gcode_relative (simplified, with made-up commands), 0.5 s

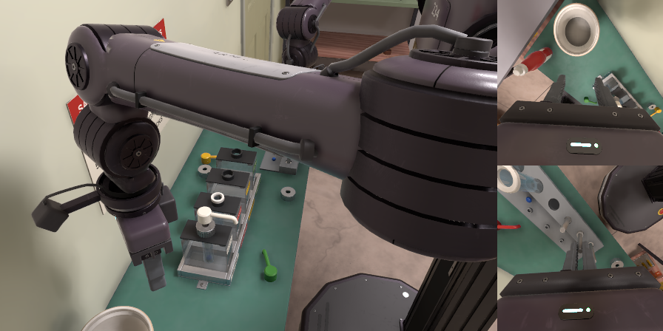R 350 -228 839, 0 0 -100, -79 61 0, 8. L 483 363 994, 0 0 -100, 65 -76 0, 51. Base. Camera 285 657 1434, 16 -76 -63, -98 -21 0

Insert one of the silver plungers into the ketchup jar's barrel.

T1 G91 G1 X19.4 Y23.1 Z87.0 A0.0 B0.4 C2.0 S0.0
T2 G91 G1 X-0.4 Y-0.4 Z0.3
